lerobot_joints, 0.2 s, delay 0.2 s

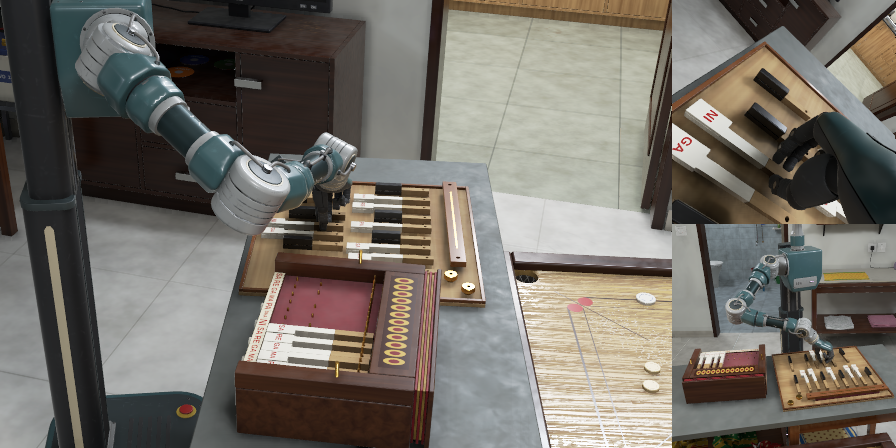R joints 56 45 -84 106 80 -46 -30, 434 -21 28, 1 0 -100, 11 99 0, 11, tips 15 35 124, 22 61 126, 5 60 125, -10 41 66, -21 39 60. Torso joints 729. Base. Camera 229 -1686 960, 12 86 -49, 99 -12 2
{"j1.pos": 56.4, "j2.pos": 45.3, "j3.pos": -83.7, "j4.pos": 106.2, "j5.pos": 79.6, "j6.pos": -45.9, "j7.pos": -30.0, "grip.pos": 11, "thumb_x.pos": 15.4, "thumb_y.pos": 34.6, "thumb_z.pos": 124.3, "index_x.pos": 22.2, "index_y.pos": 60.9, "index_z.pos": 125.6, "middle_x.pos": 4.8, "middle_y.pos": 60.2, "middle_z.pos": 125.0, "ring_x.pos": -9.9, "ring_y.pos": 40.5, "ring_z.pos": 66.2, "little_x.pos": -21.5, "little_y.pos": 39.0, "little_z.pos": 59.8, "t1.pos": 728.9, "forward.pos": 0.0, "left.pos": 0.0, "turn_left.pos": 0.0}

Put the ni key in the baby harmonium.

{"j1.pos": 56.4, "j2.pos": 45.3, "j3.pos": -83.7, "j4.pos": 106.2, "j5.pos": 79.6, "j6.pos": -45.9, "j7.pos": -30.0, "grip.pos": 0, "thumb_x.pos": 16.4, "thumb_y.pos": 52.9, "thumb_z.pos": 120.0, "index_x.pos": 20.9, "index_y.pos": 53.6, "index_z.pos": 123.8, "middle_x.pos": 3.8, "middle_y.pos": 51.1, "middle_z.pos": 122.1, "ring_x.pos": -10.0, "ring_y.pos": 40.7, "ring_z.pos": 66.2, "little_x.pos": -21.1, "little_y.pos": 39.8, "little_z.pos": 59.4, "t1.pos": 728.9, "forward.pos": -0.2, "left.pos": 0.0, "turn_left.pos": 0.0}
